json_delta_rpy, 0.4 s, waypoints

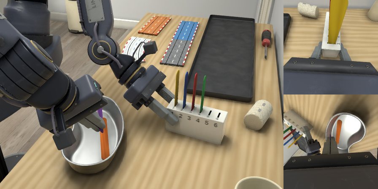R 455 -208 94, 21 56 -80, -77 -42 -49, 0. L 585 -57 41, 82 -12 -56, -14 -99 0, 44. Camera 687 -674 494, -24 80 -54, 96 29 0

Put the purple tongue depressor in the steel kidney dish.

{"right": {"position": {"x": -22.2, "y": -1.1, "z": -23.3}, "rotation": {"roll": 1.9, "pitch": 5.7, "yaw": -6.6}}, "left": {"position": {"x": 0.0, "y": 0.0, "z": 0.1}, "rotation": {"roll": 0.0, "pitch": -0.2, "yaw": 0.4}, "grip": 0.31}}
